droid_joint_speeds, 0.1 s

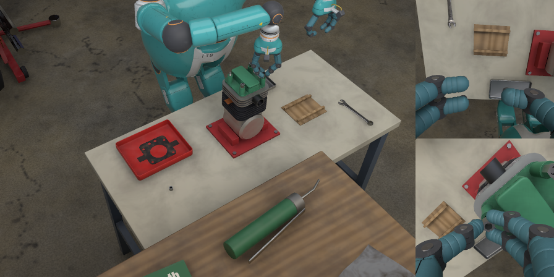R joints 128 45 -79 98 111 -90 -149, 439 -4 305, 0 0 -100, -64 -77 0, 1, tips 0 -9 145, 12 10 146, -12 8 146. L joints 121 85 -72 114 -66 99 -32, 423 248 351, 1 0 -100, -1 -100 0, 32, tips 0 25 129, 12 -24 130, -12 -24 130. Torso joints 421. Base. Camera 1367 -857 1374, -55 37 -75, 56 83 -1

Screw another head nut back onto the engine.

[-0.04, 0.00, -0.01, 0.05, -0.04, 0.03, 0.03, 1.00, 0.000, 0.000, 0.000, 0.000, 0.000, 0.000, 0.000, 0.000, 0.000, 0.00, 0.00, 0.00, 0.00, 0.00, 0.00, 0.00, 0.75, 0.000, 0.000, 0.000, 0.000, 0.000, 0.000, 0.000, 0.000, 0.000, 0.000, 0.000, 0.000, 0.00]
